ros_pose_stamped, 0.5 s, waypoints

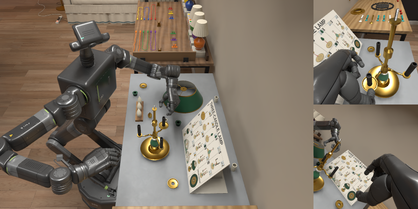R 323 -374 340, 36 54 -76, 42 64 65, 28, tips 15 17 124, 15 76 126, 7 44 74, -10 41 66, -21 39 59. L 391 66 231, -34 -38 -86, -75 66 1, 37, tips 15 -11 114, 15 -83 115, 6 -43 74, -10 -40 66, -21 -39 60. Base. Camera 681 -864 1197, -24 69 -69, 94 33 0
right_pose: {position: {x: 0.3233, y: -0.3740, z: 0.3402}, orientation: {x: 0.269, y: 0.899, z: 0.332, w: 0.099}}
right_gripper: {position: 0.0275}
right_thumb: {thumb_x: 0.0153, thumb_y: 0.0173, thumb_z: 0.1244}
right_index: {index_x: 0.0149, index_y: 0.0758, index_z: 0.1256}
right_middle: {middle_x: 0.0066, middle_y: 0.0438, middle_z: 0.0738}
right_ring: {ring_x: -0.0098, ring_y: 0.0407, ring_z: 0.0657}
right_little: {little_x: -0.0212, little_y: 0.0393, little_z: 0.0593}
left_pose: {position: {x: 0.3913, y: 0.0655, z: 0.2313}, orientation: {x: 0.399, y: -0.878, z: 0.105, w: 0.244}}
left_gripper: {position: 0.0370}
left_thumb: {thumb_x: 0.0154, thumb_y: -0.0109, thumb_z: 0.1140}
left_index: {index_x: 0.0151, index_y: -0.0825, index_z: 0.1145}
left_middle: {middle_x: 0.0061, middle_y: -0.0432, middle_z: 0.0744}
left_ring: {ring_x: -0.0097, ring_y: -0.0404, ring_z: 0.0657}
left_little: {little_x: -0.0214, little_y: -0.0389, little_z: 0.0596}
base: {forward: 0.0000, left: 0.0000, turn_left: 0.000}

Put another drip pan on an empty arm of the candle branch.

right_pose: {position: {x: 0.3224, y: -0.3731, z: 0.3409}, orientation: {x: 0.269, y: 0.899, z: 0.331, w: 0.099}}
right_gripper: {position: 0.0273}
right_thumb: {thumb_x: 0.0151, thumb_y: 0.0171, thumb_z: 0.1244}
right_index: {index_x: 0.0149, index_y: 0.0759, index_z: 0.1256}
right_middle: {middle_x: 0.0066, middle_y: 0.0434, middle_z: 0.0731}
right_ring: {ring_x: -0.0098, ring_y: 0.0407, ring_z: 0.0658}
right_little: {little_x: -0.0209, little_y: 0.0394, little_z: 0.0594}
left_pose: {position: {x: 0.3263, y: 0.2456, z: 0.2309}, orientation: {x: 0.519, y: -0.812, z: 0.142, w: 0.228}}
left_thumb: {thumb_x: 0.0151, thumb_y: -0.0115, thumb_z: 0.1132}
left_index: {index_x: 0.0156, index_y: -0.0818, index_z: 0.1137}
left_middle: {middle_x: 0.0061, middle_y: -0.0432, middle_z: 0.0745}
left_ring: {ring_x: -0.0097, ring_y: -0.0405, ring_z: 0.0649}
left_little: {little_x: -0.0212, little_y: -0.0388, little_z: 0.0597}
base: {forward: 0.0001, left: 0.0000, turn_left: 0.000}
